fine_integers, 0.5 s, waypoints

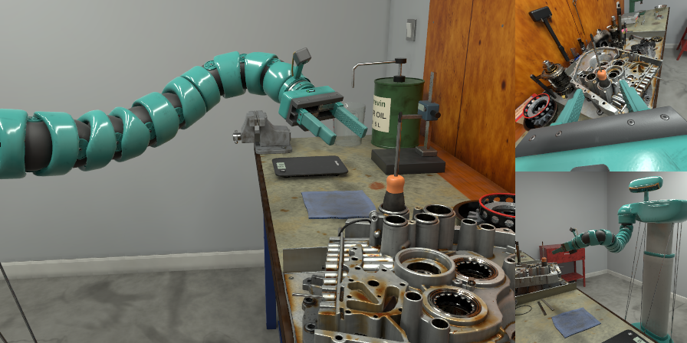R 810 -36 1131, 49 -79 -37, -85 -53 0, 65. Camera 627 -804 1335, 4 94 -33, 100 -5 -3
80962,-3560,113118,19523,-10780,13178,6492

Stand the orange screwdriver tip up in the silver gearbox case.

done
